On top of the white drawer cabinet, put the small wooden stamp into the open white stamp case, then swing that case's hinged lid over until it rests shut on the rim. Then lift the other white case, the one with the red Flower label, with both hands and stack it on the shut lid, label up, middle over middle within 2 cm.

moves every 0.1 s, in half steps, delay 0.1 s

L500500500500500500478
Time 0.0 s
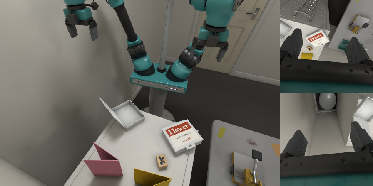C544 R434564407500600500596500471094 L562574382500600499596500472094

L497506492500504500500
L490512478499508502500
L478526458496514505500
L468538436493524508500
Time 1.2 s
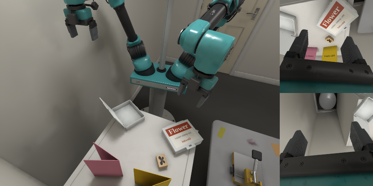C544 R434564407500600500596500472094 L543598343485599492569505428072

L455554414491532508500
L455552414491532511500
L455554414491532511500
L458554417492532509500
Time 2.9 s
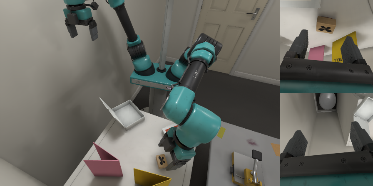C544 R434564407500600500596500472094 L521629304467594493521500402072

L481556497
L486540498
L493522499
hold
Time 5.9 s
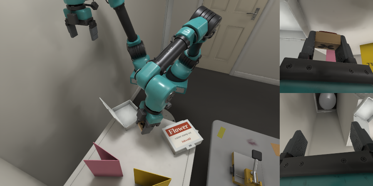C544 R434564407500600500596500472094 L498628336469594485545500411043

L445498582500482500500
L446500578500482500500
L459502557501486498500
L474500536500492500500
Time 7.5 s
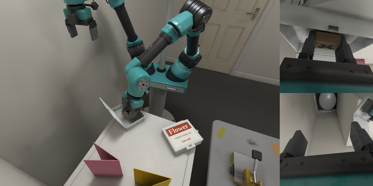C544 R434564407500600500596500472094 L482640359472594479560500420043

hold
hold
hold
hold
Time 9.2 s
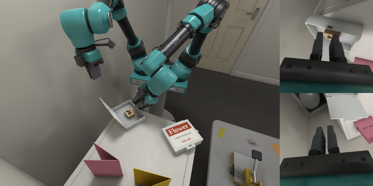C544 R452590364512599488575483436004 L495628367445583511528530409012

R536550412494524492500 L532514517516522522500
R534548418494522492500 L531516516517522520500
R527536438495518493500 L525514514514518517500
R516522461495512496500 L518512510509514513500
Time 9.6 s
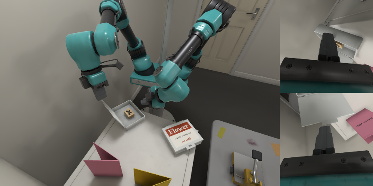C544 R460601346515597481561476425000 L501631371437571530507544410000

R507508482 L510508506505508507500
R502504494 L504504501503504503500
hold
hold
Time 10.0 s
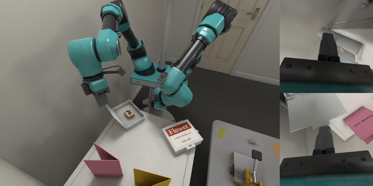C544 R461603342515597479558474423000 L503632372435567536500547412000

R488504495 L494514498
R478512489500502500500 L490528494
R476530488 L486530488
R482540493 L485524487
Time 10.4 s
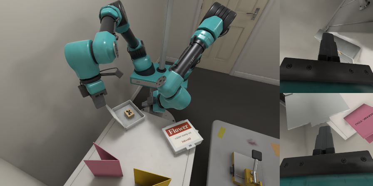C544 R458604341515597479558474422000 L502636371435567536499547412000

R491542495 L483514486
R500532500 L485504490
R511516509
R520498517 L498500499
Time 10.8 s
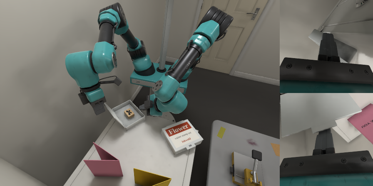C544 R457613340515597479558474422000 L499638368435567536499547412000

R529490522
R533490523499500502500
R536488526
R535492527497500503500
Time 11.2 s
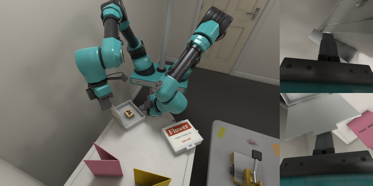C544 R464611345515597478558474423000 L499639368435567536500547412000

R543498532496500505500
R551506539496500507500 L502500501
R551516539498500509500 L510494506501498498500
R550526538499500510500 L525488511503494500500
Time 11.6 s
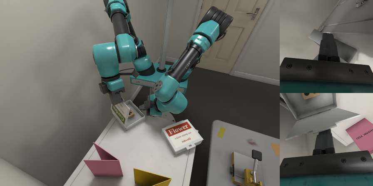C544 R473611353510597476559475423000 L499639368435567536500547412000

R545540534504500514500 L540482506508480499500
R539548528508502518500 L551478496515466497500
R531556522510504519500 L558478482521458497500
R522556517508502518500 L560480470521454497500
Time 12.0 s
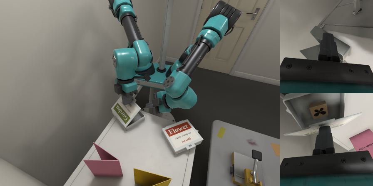C544 R483620360499598480561484422000 L508634369430565529516554418000

R515552510508502515500 L560480464521454497500
R509542508509502511500 L558480463521456497540
R505536504508502507500 L558484460521456497540
R504530501506502505500 L560484462521454497540
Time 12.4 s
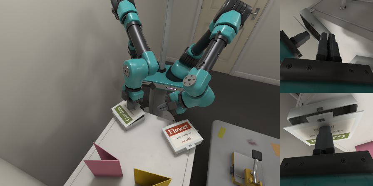C544 R486631362489598486560496420000 L522630361423563513543566438007

R503526500505502504500 L561484460521454497539
R502522501503500503500 L561484460521454497500
R500520500 L561486460521456497500
R498502499500500500510 L484502510494512500500
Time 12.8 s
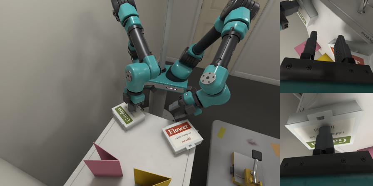C544 R486634362487598489560499420000 L535627352423564497561572468043

R500500500500500500505 L458510527
hold
hold
R498500499 L497500500
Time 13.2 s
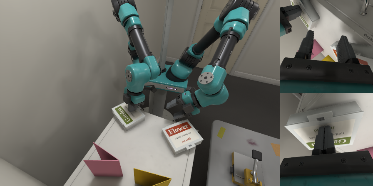C544 R486634362487599489560499420000 L532627354423563501558571460051

R500500500
R500496500500498500540 L501500498
R503484497498496499540 L505498497502496501500
R508474491495488496540 L511494494504490501500
R517468483491474492540 L519490490507486498500
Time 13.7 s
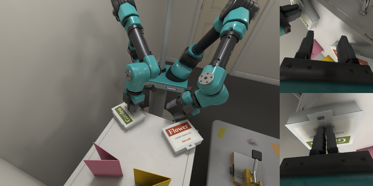C544 R487633362487599488561498421011 L532627354422563500558571461051

R528472474488462487540 L525488487510482498500
R536480465485456484540 L526490485508480499500
R540488460485456484500 L527492484508480499500
R542492460486456483500 L528494482508480499500
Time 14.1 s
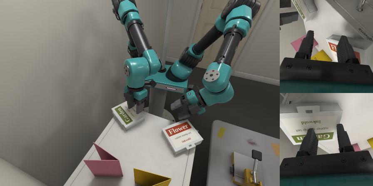C544 R492627356501598478578486440047 L537625351423564494563573473051

R544496459486454483500 L528494482510480498500
R541496459485456484500 L527496481510480498500
R542494460485456484500 L527498481508480499500
R544494461485454484500 L527500481508480499500
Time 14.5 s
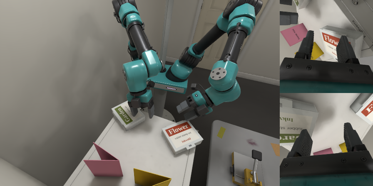C544 R502626347522593471591470471069 L543623347425565487567574488051

R544494461485454484500 L527500481510480498500
R544494461485454484500 L527500481511480499500
R542494460483454483500 L527500481511480499500
R541494462486454483500 L528500480510480498500
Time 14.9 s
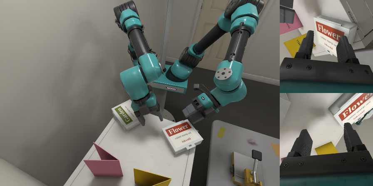C544 R511624339542586472590458507069 L549623343428567481568574504051

R541494464486454483500 L527498481508480499500
R543494466485456484500 L528498482508480499500
R537496466485458484500 L524498484508482499500
R531498474489468488500 L519498487507486498500
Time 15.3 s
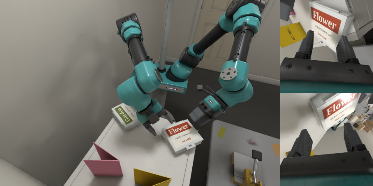C544 R521623330561577481576450541069 L555623339432569475566572520051

R517500483492480493500 L512498492504492498500
R509500492495490496500
hold
hold
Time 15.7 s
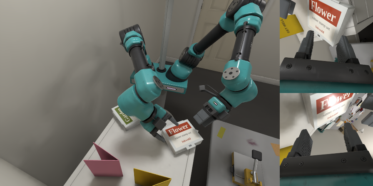C544 R525623326568572488564449557069 L558623337434570473565571527051

R502512501 L498514499
R506528502 L494530498500498500500
R510544504 L493544496
R512550505500498500500 L490550496
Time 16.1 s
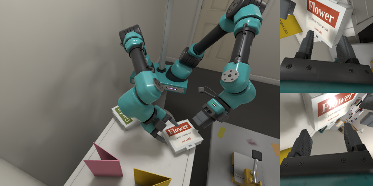C544 R526626326569572488564448557069 L558626337435571473565571527051

R516544506 L487544494
R518528507 L482526493
R519514509 L481514491
R518504507 L481504491
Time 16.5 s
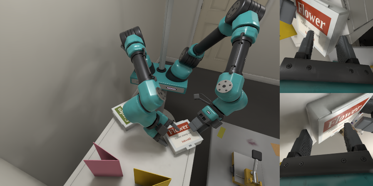C544 R529635328569572488564448557069 L555635336435570472565571528051

R515498507 L485500493
R512498505 L490498496
R512486505 L491486498
R512472505 L491472498
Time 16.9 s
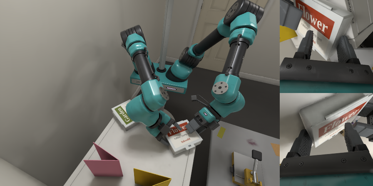C544 R531635329568572487564449557072 L552635334435571473565570528053

R512466505 L491466498
R512470505 L491468498
R510482504 L491478498
R510494504
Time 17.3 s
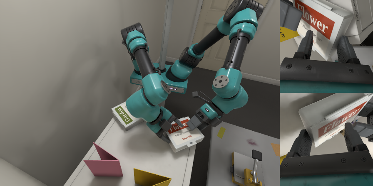C544 R531629329568572487565450557072 L552629335436572473566570528053

hold
hold
R505492507 L487490500
R495482512503500497500 L479480503497502503500
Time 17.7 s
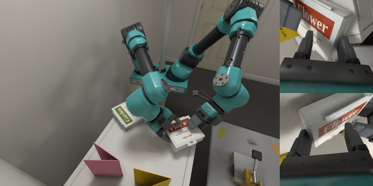C544 R531628329568573487565450557072 L552628335436572473566570528053

R479472521503502497500 L461470511497504503500
R460468531503504497500 L443468520500506503500
R438476541503506497500 L423474528500508503500
R425488547503508497500 L410486533497510503500
